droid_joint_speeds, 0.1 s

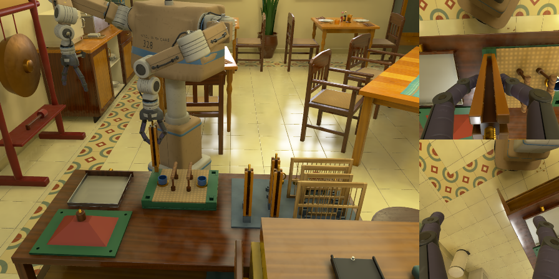R joints 126 41 -128 119 -67 17 73, 345 -304 328, 0 0 -100, 0 100 0, 126, tips 0 -74 146, 0 74 147. L joints 92 17 -115 99 -65 -2 111, 361 162 185, 0 0 -100, -50 87 0, 20, tips 0 19 146, 0 -17 147. Torso joints 734. Base. Camera 1290 1042 854, -74 -49 -47, -55 84 -1

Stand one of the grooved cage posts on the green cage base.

[0.00, 0.00, 0.00, 0.00, 0.00, 0.00, 0.00, 0.00, 0.000, 0.000, 0.000, 0.000, 0.000, 0.000, -0.05, 0.03, -0.03, 0.00, 0.03, -0.05, -0.03, 0.96, 0.000, 0.000, 0.000, 0.000, 0.000, 0.000, 0.000, 0.000, 0.000, 0.00]
